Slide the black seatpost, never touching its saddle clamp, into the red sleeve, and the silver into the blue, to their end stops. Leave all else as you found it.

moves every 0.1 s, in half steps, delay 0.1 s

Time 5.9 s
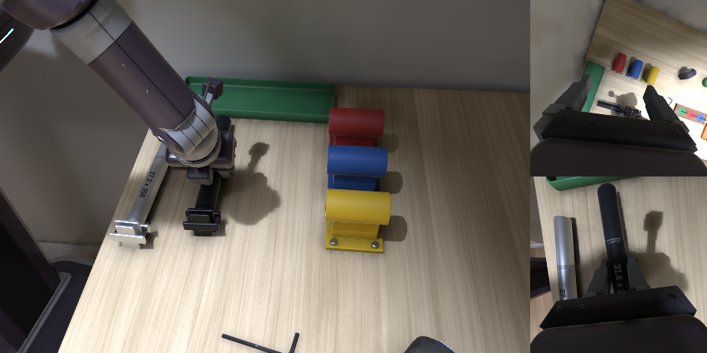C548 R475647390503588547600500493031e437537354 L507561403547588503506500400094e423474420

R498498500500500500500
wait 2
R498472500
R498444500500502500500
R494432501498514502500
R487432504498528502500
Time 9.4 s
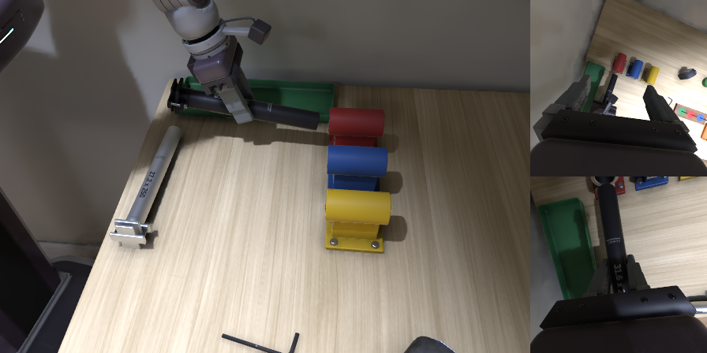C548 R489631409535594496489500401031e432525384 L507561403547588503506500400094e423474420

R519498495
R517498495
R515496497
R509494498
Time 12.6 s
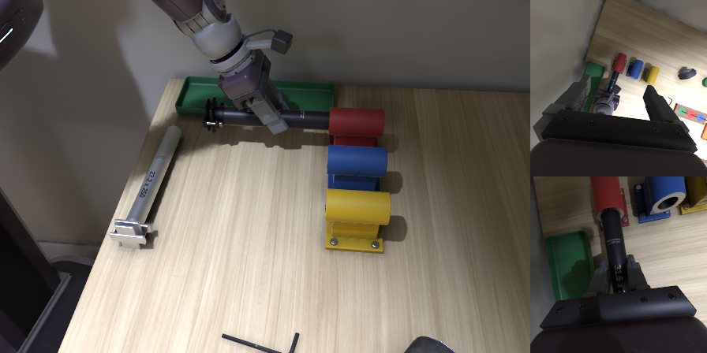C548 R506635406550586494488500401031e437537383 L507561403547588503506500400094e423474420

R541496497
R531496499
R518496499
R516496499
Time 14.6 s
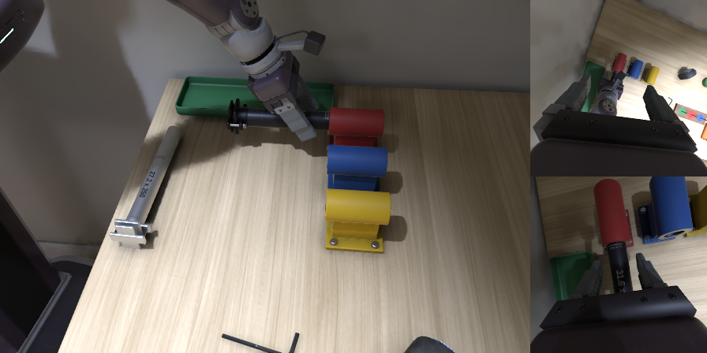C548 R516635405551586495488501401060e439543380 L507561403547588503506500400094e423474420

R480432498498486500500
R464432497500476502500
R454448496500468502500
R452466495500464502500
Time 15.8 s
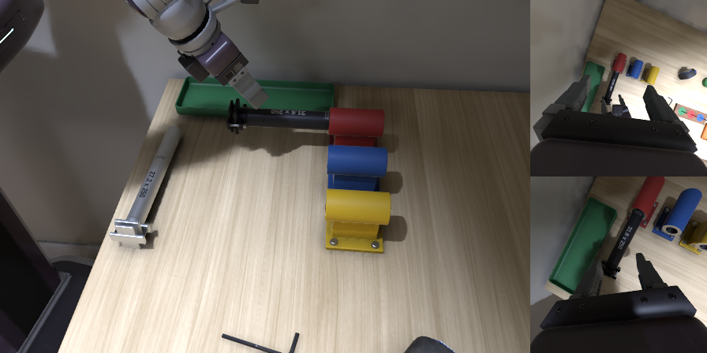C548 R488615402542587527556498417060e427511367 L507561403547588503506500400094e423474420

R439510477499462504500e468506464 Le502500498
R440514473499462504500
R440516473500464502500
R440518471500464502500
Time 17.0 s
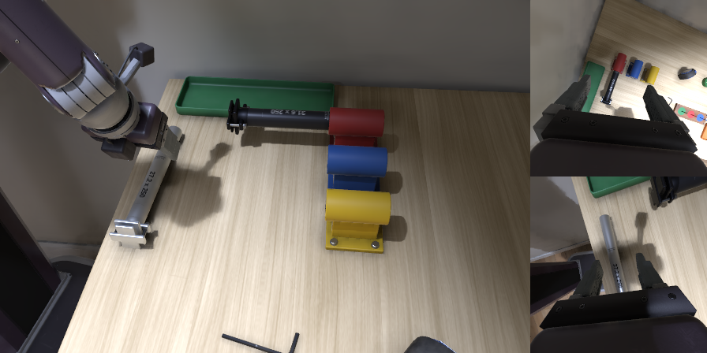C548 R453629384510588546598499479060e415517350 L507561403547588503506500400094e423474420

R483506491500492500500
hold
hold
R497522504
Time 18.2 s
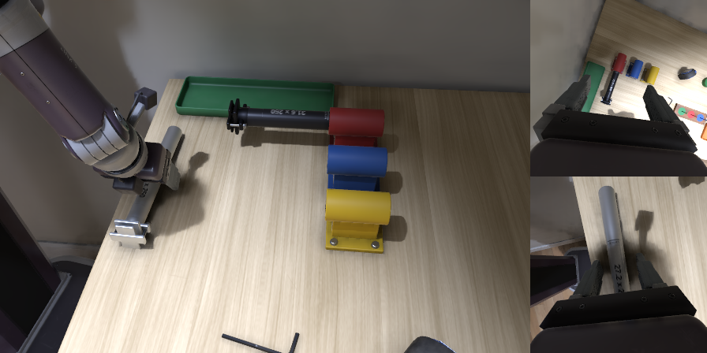C548 R451647385507589546599500485060e420532351 L507561403547588503506500400094e423474420

R498498500500500500460
R498498500500500500460
R498498500500500500460
R500498500500500498473
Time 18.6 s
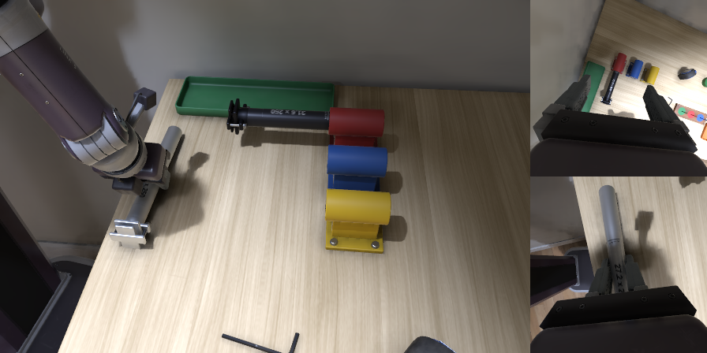C548 R451647385507589546599500485026e420532351 L507561403547588503506500400094e423474420

hold
hold
hold
R498472500
R498444498500502500500
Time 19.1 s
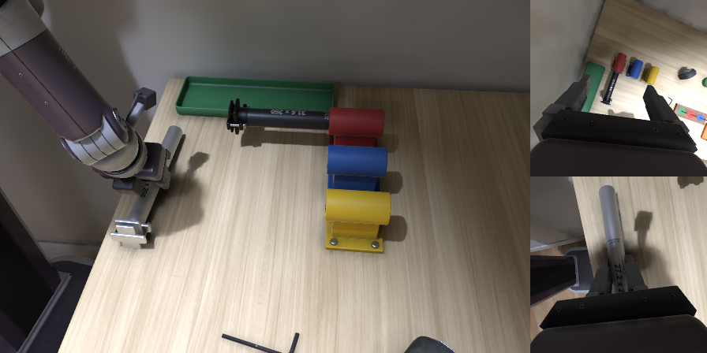C548 R451647385507589546599499485026e420532351 L507561403547588503506500400094e423474420

R499422494498508500500
R498414489498516502500
R497428481496524501500
R498454475496532501500
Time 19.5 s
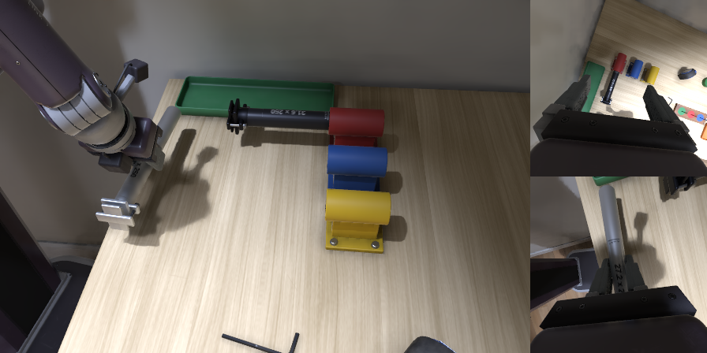C548 R451630383512589544597499476026e413515349 L507561403547588503506500400094e423474420

R500468476496536499500
R502474476496538499500
R506476479496538501500
R509482481496536501500
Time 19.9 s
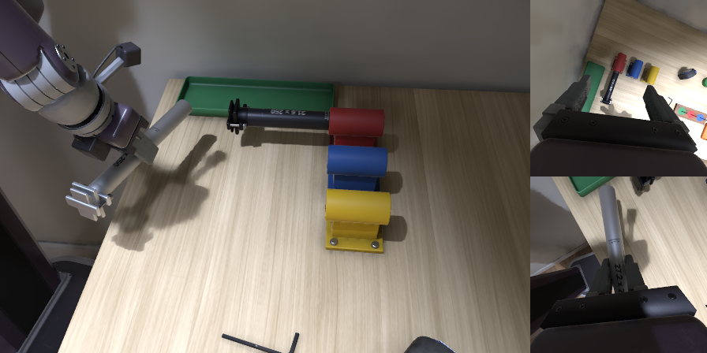C548 R451624379522590538588498453026e408511348 L507561403547588503506500400094e423474420

R513484486496536501500
R516486489496538501500
R520490491498538502500
R521494496498538500500
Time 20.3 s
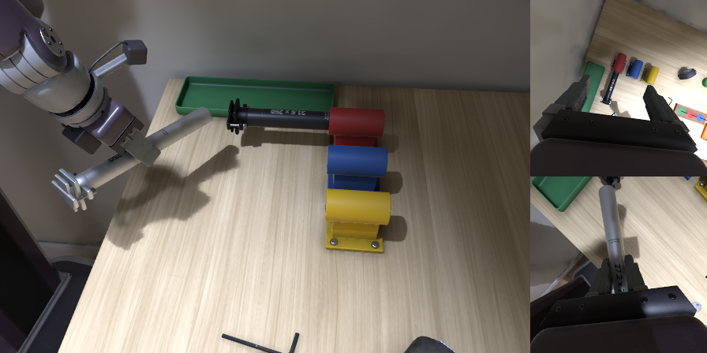C548 R454621375530591528572498430026e405507349 L507561403547588503506500400094e423474420

R528498503498536500500
R535502508500536502500
R541506511500536502500
R542510514500536502500
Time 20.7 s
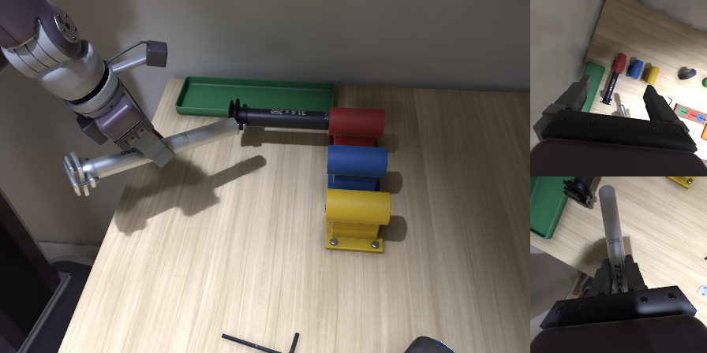C548 R462621376536592517546498411026e410509354 L507561403547588503506500400094e423474420

R543512518500536502500
R545514518500536502500
R553516524500538502500
R556520527502536502500
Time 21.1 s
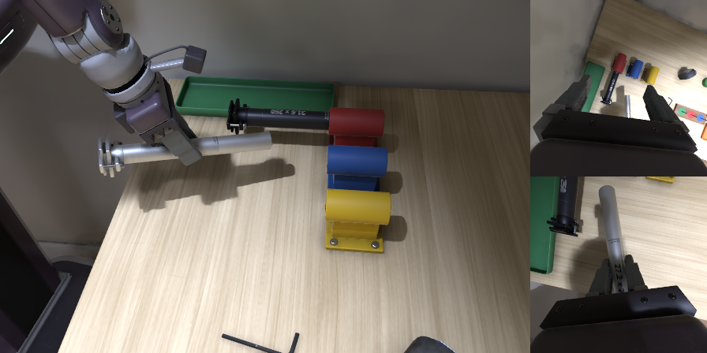C548 R471624379537593507522499403026e417511360 L507561403547588503506500400094e423474420

R554522528502534500500
R548518525502530500500
R535512519502522500500
R522506512502514500500
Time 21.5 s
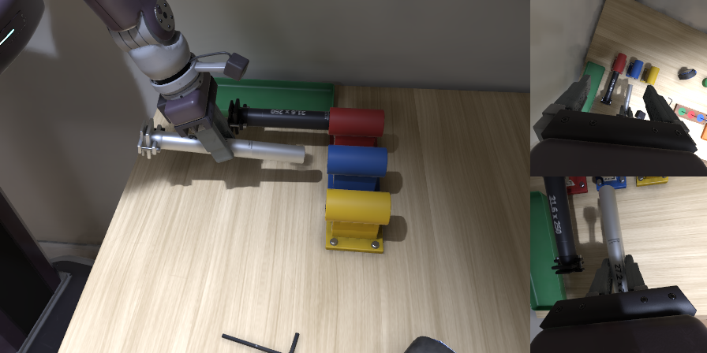C548 R483630385536593498496500400026e428518368 L507561403547588503506500400094e423474420

R511500506500508500500
R502498502
hold
hold
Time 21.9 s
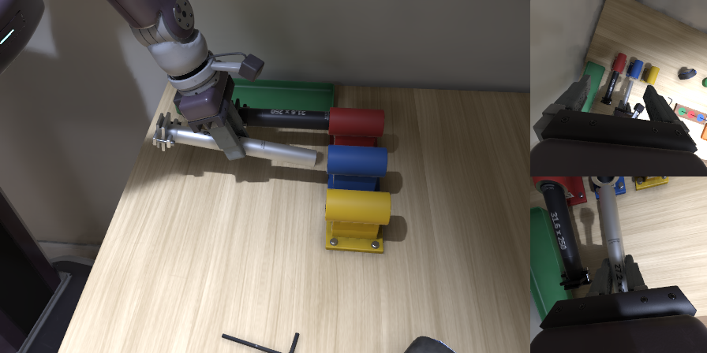C548 R487631387535594496488500401026e430521370 L507561403547588503506500400094e423474420

R509496496
R518498493
R518498493
R515496497
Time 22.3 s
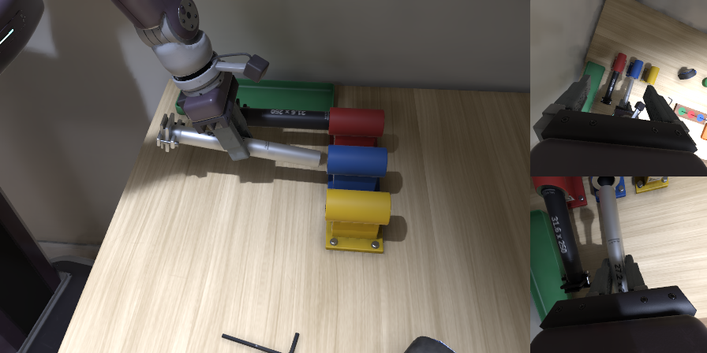C548 R489631386535594496489500401026e432521370 L507561403547588503506500400094e423474420

R511494498
R504494499
R502492498500500498500
R502494498501500494500
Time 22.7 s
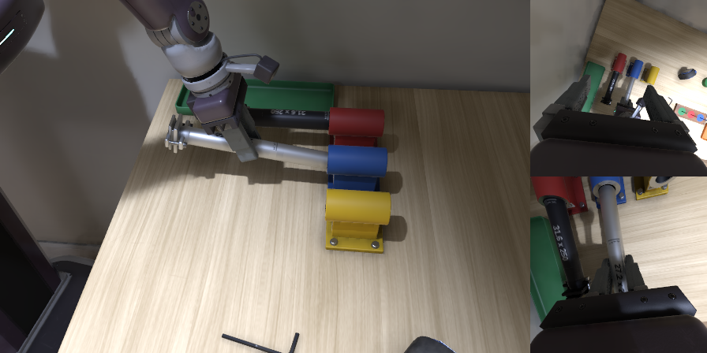C548 R492631386535594496488500401026e433522369 L507561403547588503506500400094e423474420

R502502498500500490500
R500510500499500486500
R502514500499500486500
R502514498499498486500
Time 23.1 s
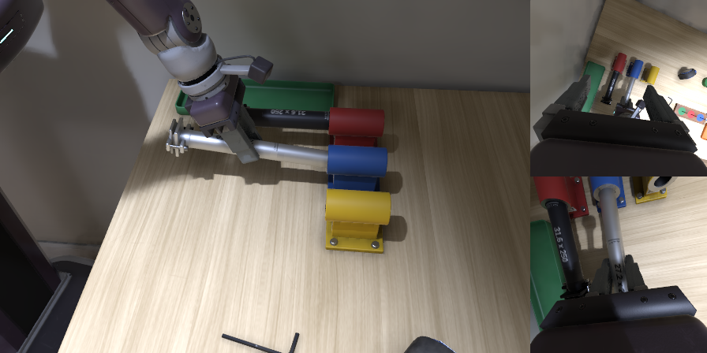C548 R492632385543590495488500401026e429527369 L506561403547588503506500400094e423474420

R502510498
hold
hold
hold
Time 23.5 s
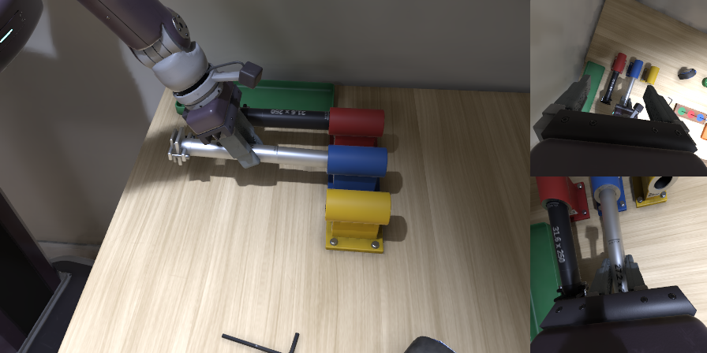C548 R492634385548588494488500401026e427529369 L507561403547588503506500400094e423474420

R502502498500500500500
R507504497500500498500
R511504498500498498500
R515502497501498496500
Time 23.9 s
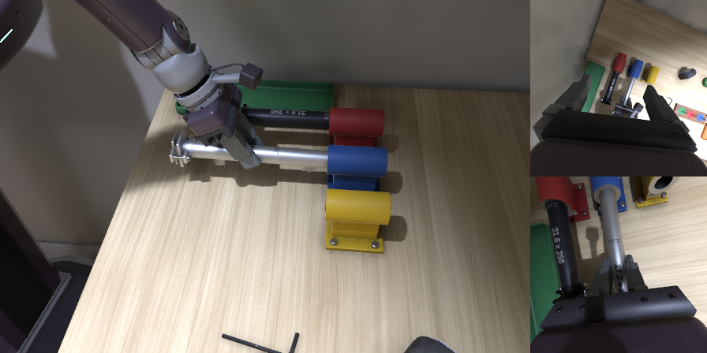C548 R493635385549587494488500401026e427530369 L506561403547588503506500400094e423474420

R514500499
R509500498500500498500
R504498499
R502498498
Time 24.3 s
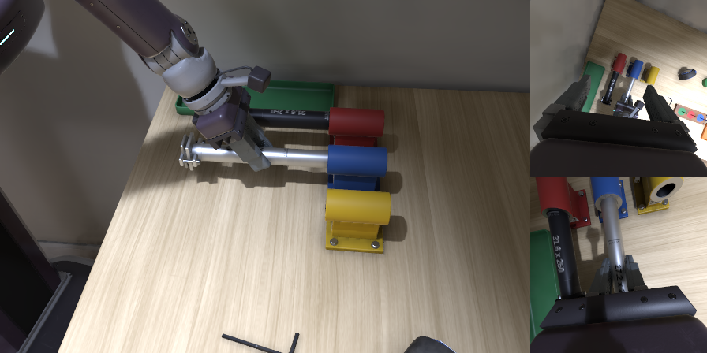C548 R497635385551586495488501401026e428532368 L507561403547588503506500400094e423474420

R502498498
hold
hold
hold
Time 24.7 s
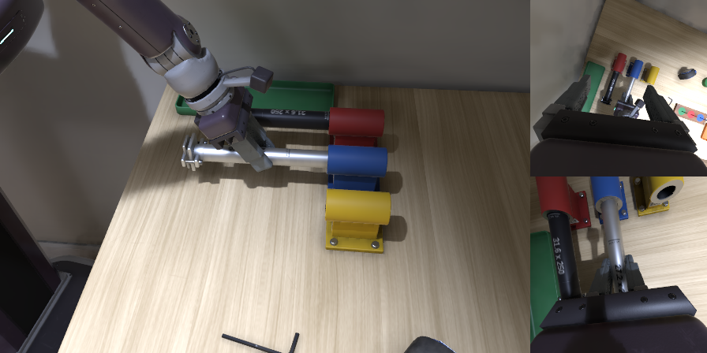C548 R497635385551586495488501401026e428532368 L507561403547588503506500400094e423474420

R509496498
R523496498
R533496496
R537496497
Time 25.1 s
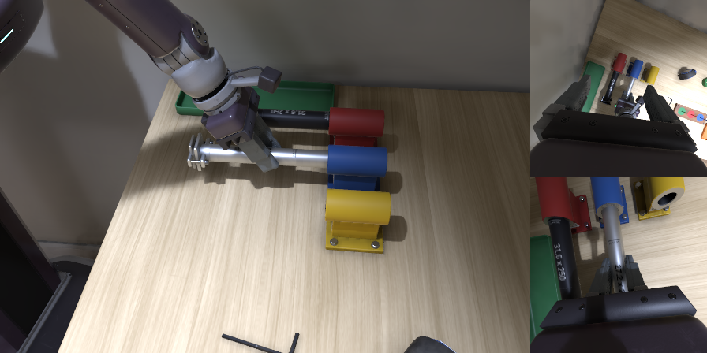C548 R501635384550586495489500401026e432533368 L507561403547588503506500400094e423474420

R543496496
R539496497
R529496497
R521496498
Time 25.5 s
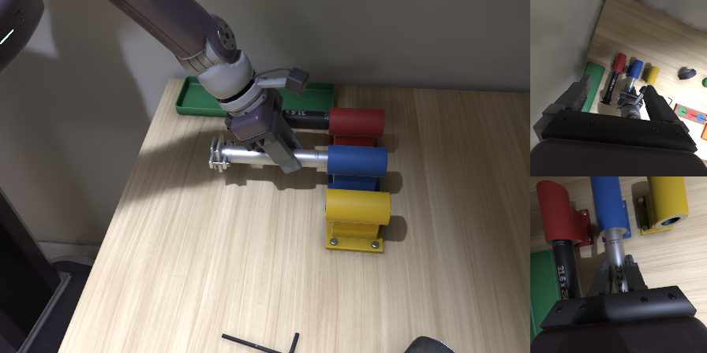C548 R509635383550587495488501401026e436534368 L507561403547588503506500400094e423474420

R518496499
R514496499
R510496500
hold
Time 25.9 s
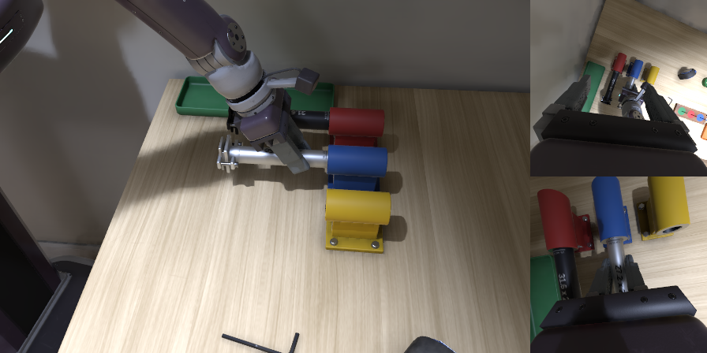C548 R511635383550587494488500401026e438536367 L506560403547588503506500400094e423474420

hold
R510498500500500498534
hold
R504502499500500498500
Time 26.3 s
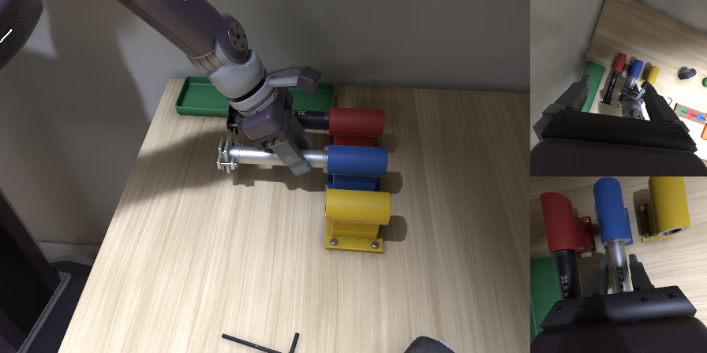C548 R513635383550586495488501401060e439536367 L507561403547588503506500400094e423474420

hold
R494492499
R494476497 L494496499
R496458497
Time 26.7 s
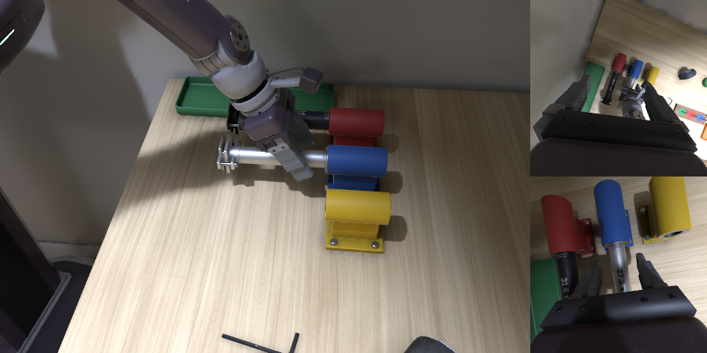C548 R513633383551586495488501401060e438535367 L507561403547588503506500400094e423474420

R494438497
R489424494
R476420485
R465424477
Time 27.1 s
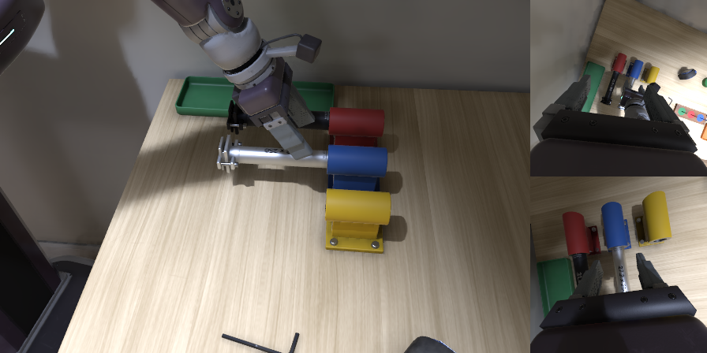C548 R512620382551586495489501401060e436525366 L507561403547588503506500400094e423474420

R460434476
R462446477
R471464482
R480476488
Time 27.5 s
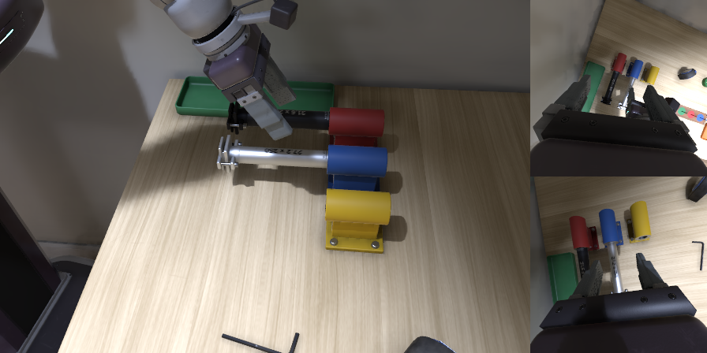C548 R504606377552586495488501401060e428509362 L507561403547588503506500400094e423474420

R487488494
R494494497
hold
hold
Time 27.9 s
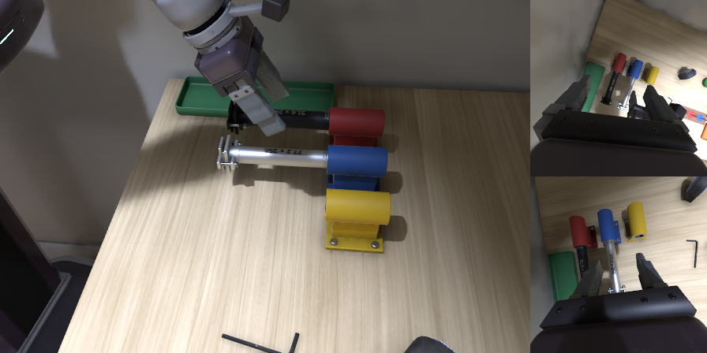C548 R502605377551586495488501401060e427507361 L507561403547588503506500400094e423474420

hold
hold
hold
hold
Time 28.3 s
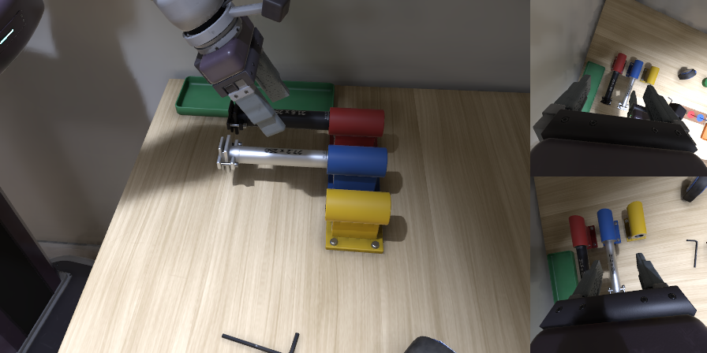C548 R502605377551586495488501401060e427507361 L507561403547588503506500400094e423474420

hold
hold
hold
hold
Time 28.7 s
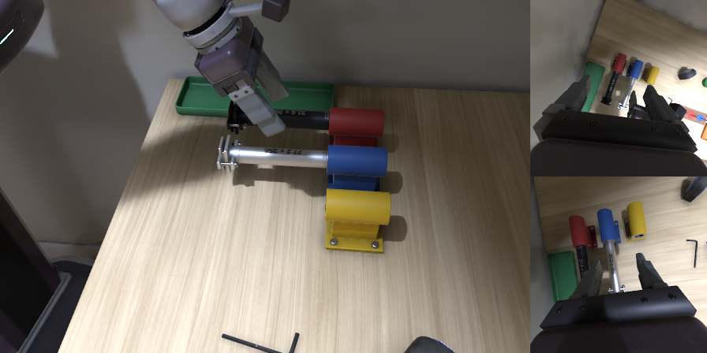C548 R502605377551586495488501401060e427507361 L507561403547588503506500400094e423474420

done
